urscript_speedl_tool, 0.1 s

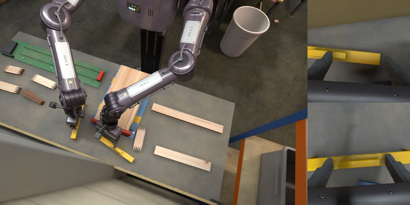R -347 873 259, -25 97 2, 8 -1 100, 92. L -177 861 146, -21 89 -40, -85 3 52, 92. Base. Camera 933, 6 92 38, 100 -6 0

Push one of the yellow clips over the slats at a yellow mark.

speedl(in_tool([0.000, -0.005, 0.003, 0.00, 0.00, 0.00]), a=5) # right
rq_move(42) # right
speedl(in_tool([0.045, -0.006, -0.065, 0.00, 0.00, 0.00]), a=5) # left
rq_move(42) # left
set_base([0.000, 0.000, 0.00])
